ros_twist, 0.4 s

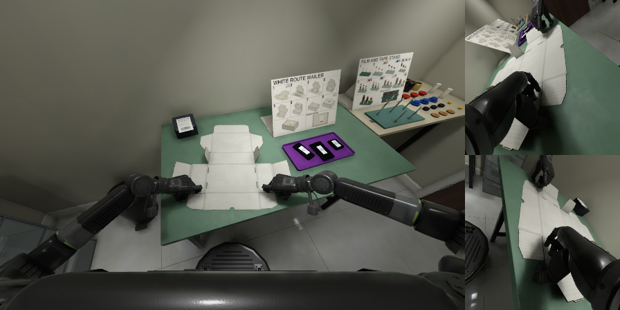R 348 -178 6, 5 13 -99, 36 92 14, 26, tips 16 18 106, 16 75 108, 6 44 74, -10 40 66, -21 39 60. L 344 179 7, 5 -13 -99, -38 92 -14, 26, tips 16 -19 107, 16 -75 108, 6 -43 74, -10 -40 66, -21 -39 60. Base. Head 0 52. Camera 69 0 643, 62 0 -79, 0 -100 0

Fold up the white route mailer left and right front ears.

right_twist: {linear: {x: 0.000, y: 0.013, z: -0.017}, angular: {x: 0.00, y: 0.00, z: 0.00}}
right_gripper: {position: 0.026}
right_thumb: {thumb_x: 0.000, thumb_y: 0.000, thumb_z: 0.000}
right_index: {index_x: 0.000, index_y: 0.000, index_z: 0.000}
right_middle: {middle_x: 0.000, middle_y: 0.000, middle_z: 0.000}
right_ring: {ring_x: 0.000, ring_y: 0.000, ring_z: 0.000}
right_little: {little_x: 0.000, little_y: 0.000, little_z: 0.000}
left_twist: {linear: {x: 0.000, y: -0.014, z: -0.016}, angular: {x: 0.00, y: 0.00, z: 0.00}}
left_gripper: {position: 0.026}
left_thumb: {thumb_x: 0.000, thumb_y: 0.000, thumb_z: 0.000}
left_index: {index_x: 0.000, index_y: 0.000, index_z: 0.000}
left_middle: {middle_x: 0.000, middle_y: 0.000, middle_z: 0.000}
left_ring: {ring_x: 0.000, ring_y: 0.000, ring_z: 0.000}
left_little: {little_x: 0.000, little_y: 0.000, little_z: 0.000}
cmd_vel: {linear: {x: 0.000, y: 0.000}, angular: {z: 0.000}}
head: {pan: 0.00, tilt: 0.00}
